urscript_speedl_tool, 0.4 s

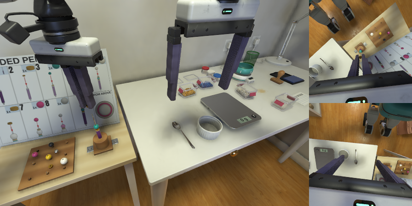R 103 174 280, 0 100 0, -95 0 -32, 128. L -185 240 311, 0 100 0, -99 0 15, 11. Base. Camera 1196, 0 61 79, 100 0 0

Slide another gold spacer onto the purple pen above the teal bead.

speedl(in_tool([0.000, 0.000, 0.000, 0.00, 0.00, 0.00]), a=5) # right
rq_move(0) # right
speedl(in_tool([-0.002, 0.002, 0.020, 0.00, 0.00, 0.00]), a=5) # left
rq_move(240) # left
set_base([0.000, 0.000, 0.000])
